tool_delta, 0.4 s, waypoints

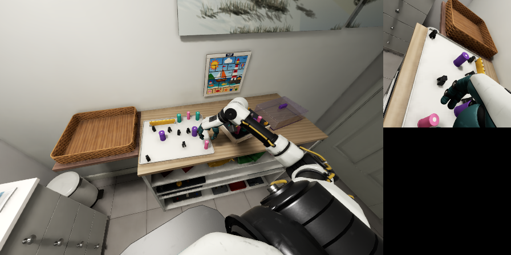R 84 537 441, 0 100 0, -99 0 16, 36, tips 15 21 124, 24 72 125, 7 73 125, -10 40 66, -22 39 59. Base. Head -29 46. Camera 641, 0 73 69, 100 0 0

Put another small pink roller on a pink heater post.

R499501511500500500493t501507499i499497500m499496499r500500498l501500499
